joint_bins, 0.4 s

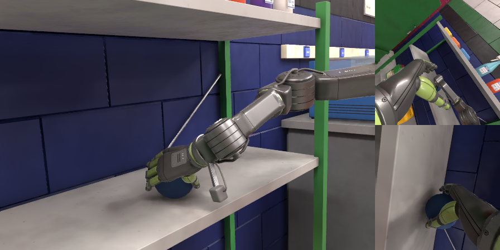R joints 86 22 -104 54 -143 87 -138, 651 -355 887, -24 -73 -64, 95 -31 0, 95, tips 17 0 126, 21 115 119, 1 106 126, -15 105 121, -28 113 96. L joints 22 16 -4 144 49 -67 94, 404 58 1138, 16 -99 6, -99 -16 3, 96, tips 15 12 123, 21 -106 124, 4 -106 125, -13 -107 122, -28 -104 102. Torso joints 365. Camera 853 382 1151, -30 -94 -15, -95 31 -5

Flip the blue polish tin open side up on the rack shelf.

124 125 127 122 128 124 130 213 128 128 128 128 128 128 128 128 128 128 128 128 128 128 128 128 128 128 127 128 128 128 255 128 128 128 128 128 128 128 128 128 128 128 128 128 128 128 128
